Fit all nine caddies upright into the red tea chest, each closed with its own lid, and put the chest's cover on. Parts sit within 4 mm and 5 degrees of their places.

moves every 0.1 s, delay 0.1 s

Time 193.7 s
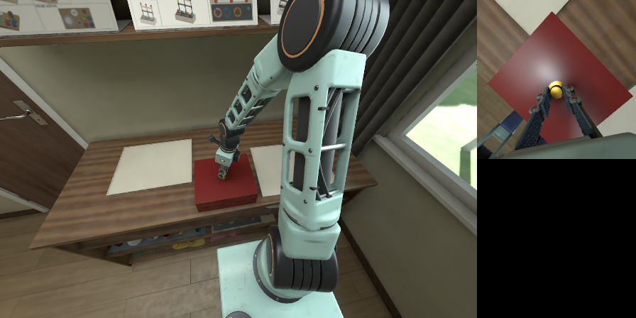C550 R482652359484598506534500594028e525512313

R500506500
hold
R501501500
hold
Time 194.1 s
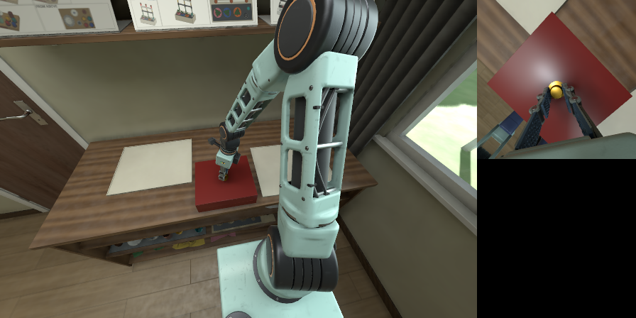C549 R482654359483598505534501594028e525513315

hold
R501502500501501500523
hold
hold
hold
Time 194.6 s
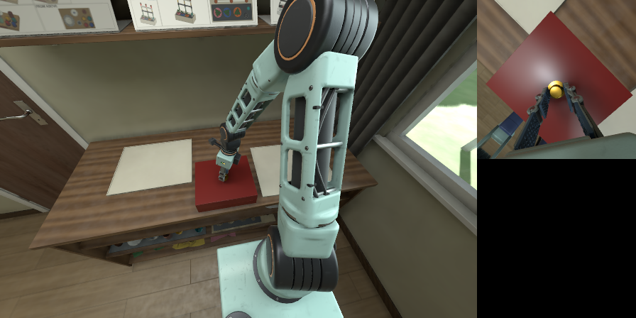C550 R482655359483598506534500594040e525513315

hold
hold
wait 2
R500491500
R500479500500500500510
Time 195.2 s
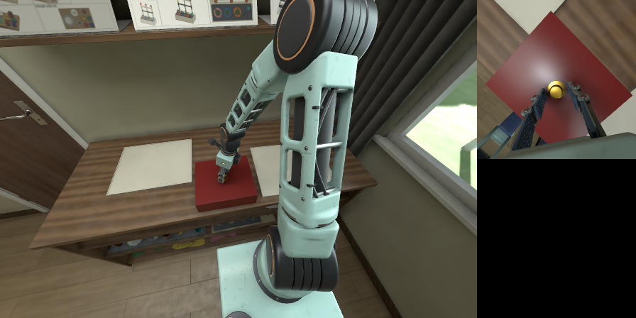C550 R482655359483598506534500594052e524513315

R500466500
R500458500500500500517
R500458499
R500463499499499500512
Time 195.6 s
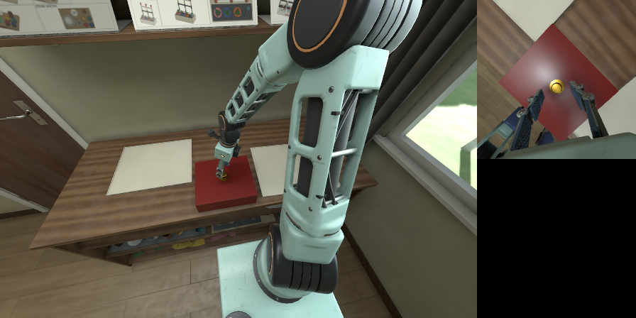C550 R482641359483598507534499594068e527507305

R499474500
R500484500
R500493500
hold
